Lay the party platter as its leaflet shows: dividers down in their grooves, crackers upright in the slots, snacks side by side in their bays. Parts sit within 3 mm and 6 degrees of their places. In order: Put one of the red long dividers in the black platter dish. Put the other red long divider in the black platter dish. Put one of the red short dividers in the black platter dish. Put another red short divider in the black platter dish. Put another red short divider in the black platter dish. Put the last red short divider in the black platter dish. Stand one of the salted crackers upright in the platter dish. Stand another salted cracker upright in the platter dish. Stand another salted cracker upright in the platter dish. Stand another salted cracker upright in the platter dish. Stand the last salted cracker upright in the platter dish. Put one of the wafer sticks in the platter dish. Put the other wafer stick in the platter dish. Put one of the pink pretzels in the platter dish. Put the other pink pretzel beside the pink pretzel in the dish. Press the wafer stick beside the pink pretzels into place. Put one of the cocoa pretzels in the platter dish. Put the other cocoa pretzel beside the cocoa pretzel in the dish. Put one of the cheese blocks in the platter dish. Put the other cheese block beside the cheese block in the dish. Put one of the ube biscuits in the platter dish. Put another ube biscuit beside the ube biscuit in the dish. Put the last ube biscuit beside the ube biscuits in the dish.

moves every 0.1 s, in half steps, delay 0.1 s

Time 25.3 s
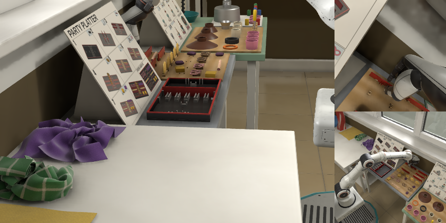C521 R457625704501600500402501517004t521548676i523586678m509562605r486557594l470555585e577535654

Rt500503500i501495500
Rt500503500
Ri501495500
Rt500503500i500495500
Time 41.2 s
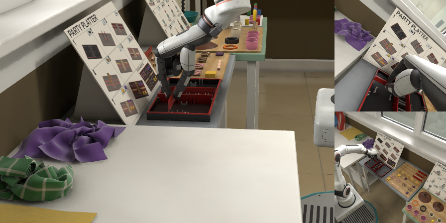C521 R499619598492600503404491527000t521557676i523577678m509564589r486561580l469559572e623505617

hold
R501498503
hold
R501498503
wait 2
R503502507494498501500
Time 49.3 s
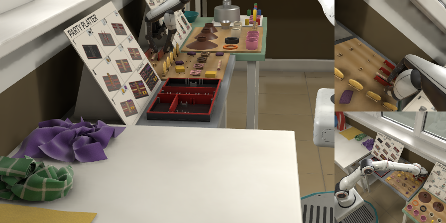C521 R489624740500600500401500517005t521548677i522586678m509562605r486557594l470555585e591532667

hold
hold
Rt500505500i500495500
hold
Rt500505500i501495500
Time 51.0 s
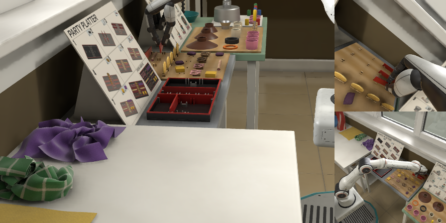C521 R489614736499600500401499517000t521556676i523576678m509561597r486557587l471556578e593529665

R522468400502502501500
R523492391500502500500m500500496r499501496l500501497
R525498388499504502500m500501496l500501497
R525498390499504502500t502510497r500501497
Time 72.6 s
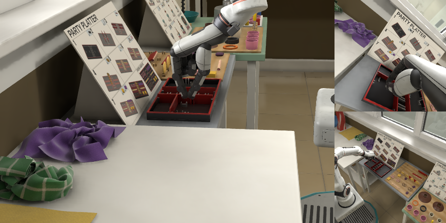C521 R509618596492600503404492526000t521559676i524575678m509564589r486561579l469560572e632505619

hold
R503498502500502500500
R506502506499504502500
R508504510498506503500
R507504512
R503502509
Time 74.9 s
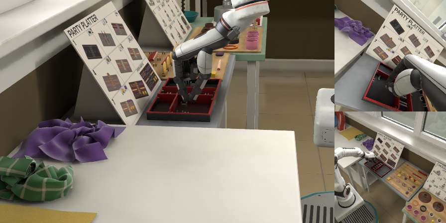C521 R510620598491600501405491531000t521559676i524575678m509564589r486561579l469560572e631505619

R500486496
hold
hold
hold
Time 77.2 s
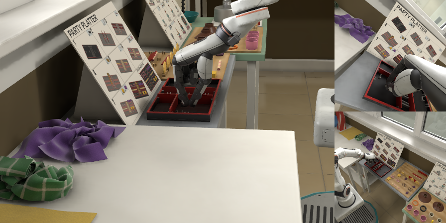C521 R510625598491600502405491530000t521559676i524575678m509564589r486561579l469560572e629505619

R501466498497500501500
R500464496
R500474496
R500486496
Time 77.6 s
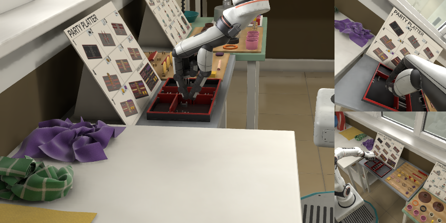C521 R510619597491600501405491530000t521559676i524575678m509564589r486561579l469560572e633505620

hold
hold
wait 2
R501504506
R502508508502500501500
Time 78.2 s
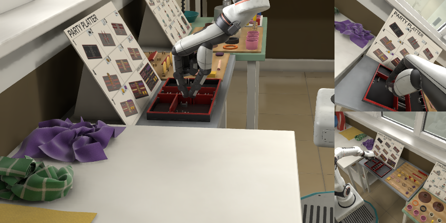C521 R510618597491600501405491530000t521559676i524575678m509564589r486561579l469560572e633505620

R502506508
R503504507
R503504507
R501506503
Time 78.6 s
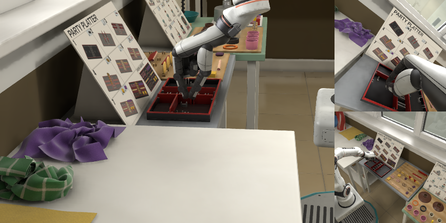C521 R510619598491600502405490530000t521559676i524575678m509564589r486561579l469560572e633505620

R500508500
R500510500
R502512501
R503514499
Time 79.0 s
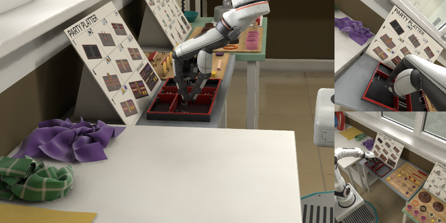C521 R510621598491600502405490530000t521559676i524575678m509564589r486561579l469560572e632505619

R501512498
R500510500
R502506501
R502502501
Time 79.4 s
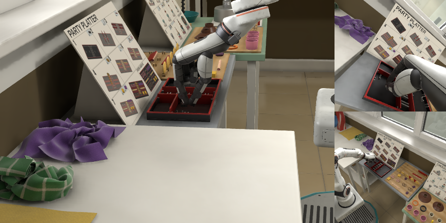C521 R510624598491600502405490530000t521559676i524575678m509564589r486561579l469560572e630505619

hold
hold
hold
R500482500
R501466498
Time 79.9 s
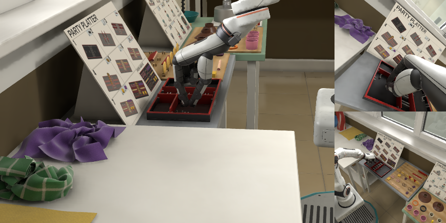C521 R510625598490600502405490530000t521559676i524575678m509564589r486561579l469560572e629505619

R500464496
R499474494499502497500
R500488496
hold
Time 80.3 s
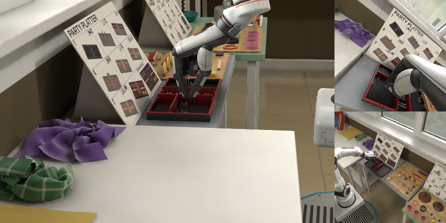C521 R510618597491600502405491530000t521559676i524575678m509564589r486561579l469560572e633505620

R502498501
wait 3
Rt501508497i501492497m500499501r500499501l501499501
Rt501500499i500499499m500500503r499500504l501498505
Rt501491500i499507500m500499508r500495508l501497509
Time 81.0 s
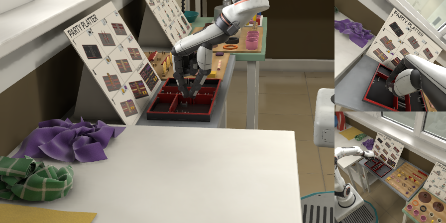C521 R510618597492600502405492530000t521559676i524575678m509564589r486561580l469559572e633505620

Rt501488501i499510501m500499509r500498507l501498507
Rl500499504
Rm499500504r500500503l500500502
Rm499500503r500500503l500500502
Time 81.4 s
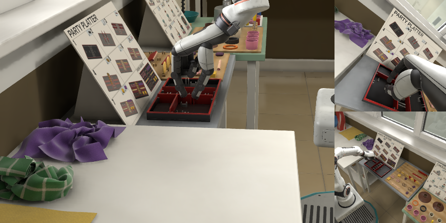C521 R510618597492600502405492530003t522549676i523584678m509563599r486558588l469556580e633505620

Rm499500503r500500503l501500502
R501488503m500500503r500500503l501500502
R500466504m500500503r500500503l501500502
R494456527500498500500l500499502
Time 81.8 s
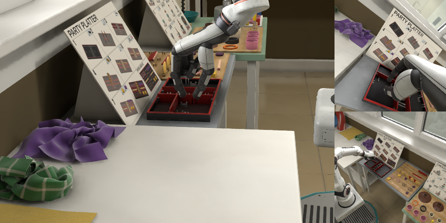C521 R510617597492600502405492530006t522547676i523585678m509563602r486558591l470556583e633505620

R485466564m500499502r500499502
R478482593498498499500
R478490605498498499500l501500500
R478494607501498498500
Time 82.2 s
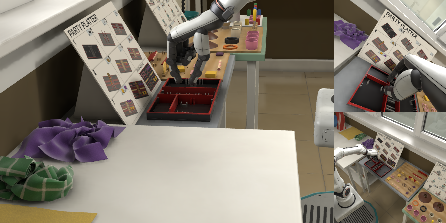C521 R507611608493600501405493529005t522547676i523585678m509562605r486557594l469555585e637505621

R478498607503498499500
R477500609503498499500
R479500610
R479498610502498501500
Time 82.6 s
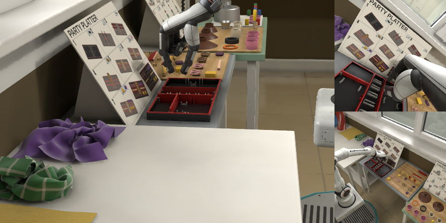C521 R502611631494600500404495527005t522547676i523585678m509562605r486557594l470555585e633505621

R479500610501498498500
R476500608
R474500607503498499500
R472500606503498499500
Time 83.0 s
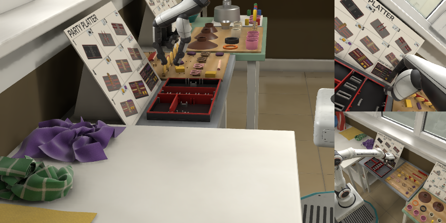C521 R497611655496600499403496525005t522547676i523585678m509562605r486557594l470555585e623505624

R469500606503498499500
R468500605503498499500
R467498603501498498500
R464498600
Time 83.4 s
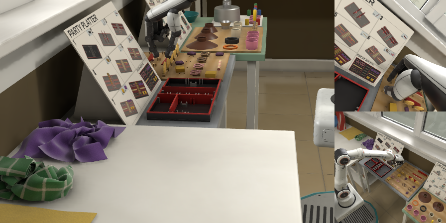C521 R490611678497600500403497523005t522547676i523585678m509562605r486557594l470555585e611509632

R462498599502498501500
R461498601502498501500
R460498598502498501500
R460498598502498501500
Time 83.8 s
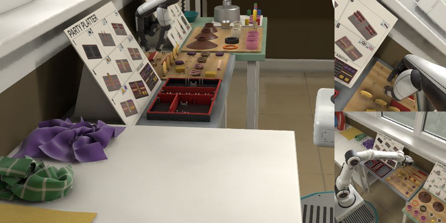C521 R482611700499600499402499521005t522547676i523585678m509562605r486557594l470555585e599516644

R460498598503498499500
R463498595
R463498590502498501500
R465500584
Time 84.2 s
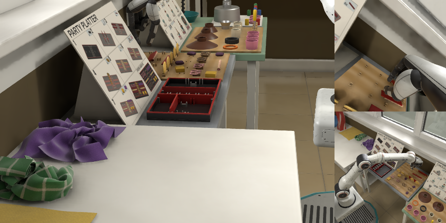C521 R473611721501600499402501519005t522547676i523585678m509562605r486557594l470555585e587529658

R468510575502498501500
R474518566
R479526555
R483534544502500501500
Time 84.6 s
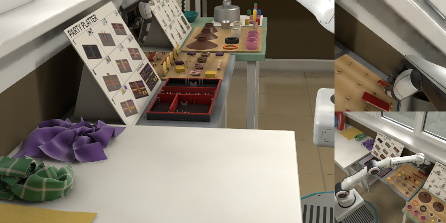C521 R466613739501600499401501517005t522547676i523585678m509562605r486557594l470555585e578548671

R491526525
R496510509
hold
hold
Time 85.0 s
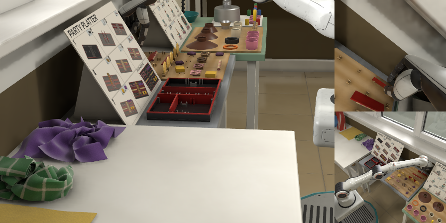C521 R464619745501600499401501517005t522547676i523585678m509562605r486557594l470555585e574560676

hold
hold
hold
R500496496
hold
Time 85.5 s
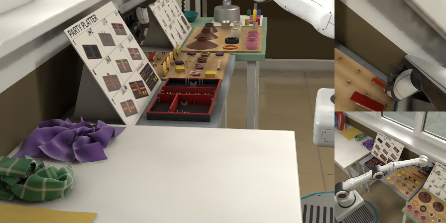C521 R464618745501600500401501517005t522547676i523585678m509562605r486557594l470555585e574560676

hold
hold
R501516498
R500532500
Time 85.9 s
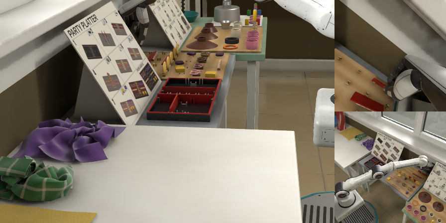C521 R464618745501600500401501517005t522547676i523585678m509562605r486557594l470555585e574559675

R500536500
R501524498
R502512497
hold
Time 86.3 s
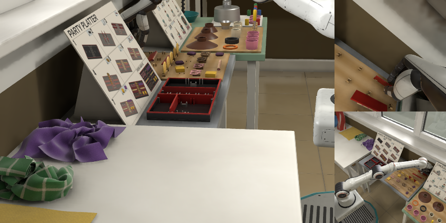C521 R464625745501600500401501517005t522547676i523585678m509562605r486557594l470555585e574560676

hold
Rt500502500i500496500
Rt499505500i500494500
Ri500494500
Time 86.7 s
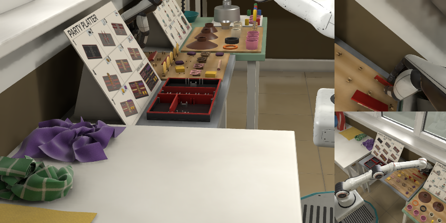C521 R464626745501600500401501517004t522548677i523584679m509562605r486557594l470555585e574559675

Rt500504500i501494500
Rt500504500i501494500
Rt500504500i501494500
Rt500504500
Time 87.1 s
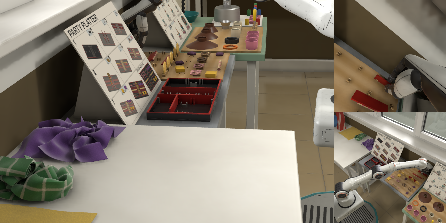C521 R464626745501600500401501517000t521553677i523577679m509562605r486557594l470555585e574559675

Rt500502499i500495498r500500499
Rt501507497i501492497m500500497r500501497l500500497
Rt502513495i502489495m500500495r500500496l501500496
Rt502516495r500500496
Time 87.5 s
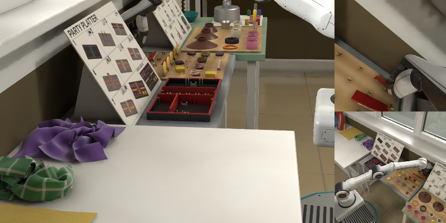C521 R464626745501600500401501517000t521551677i524572678m509562604r486557592l470556583e574559675

Ri501492497m500500495r500500496l501501496
R501492498t501514496m500500496r500500496
R501486498m500500496r500500496l501501497
Rm500500496r500501496l500501497
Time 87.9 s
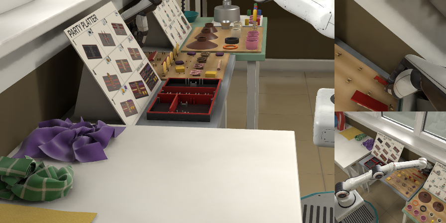C521 R464625745501600500401501517000t521551677i524571678m509562597r486557587l470556578e574560675

Ri501493497m500500496r500501496l500501497
Rm500500496r500501496l500501497
Rm500500496r499501496l500501497
hold
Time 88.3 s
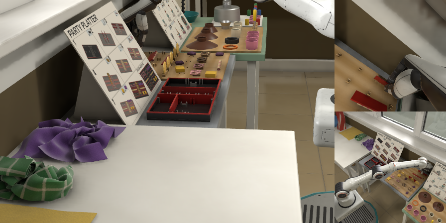C521 R464624745501600500401501517000t521551677i524571678m509562593r486558583l470558575e574560675

Rm500501497r499502498l500501498
hold
hold
R503492499t501515495m500501500r500502499
R504482498
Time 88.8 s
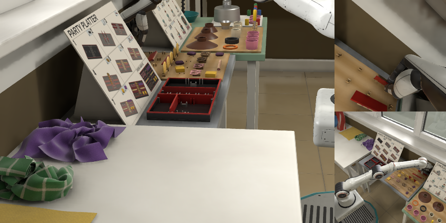C521 R464624745501600500401501517000t521551677i524571678m509563589r486560580l469559572e574560675

R506456490
R513432480
R525438469
R537458462500502500500
